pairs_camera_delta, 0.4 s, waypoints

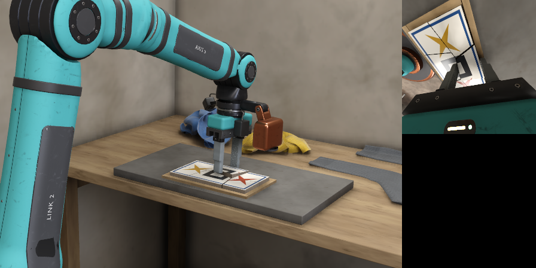R 60 73 1553, -7 98 20, 65 -11 75, 51. Camera 532, 2 -96 -27

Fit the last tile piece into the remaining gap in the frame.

position x=+0 y=+2 z=+1 grip=-10
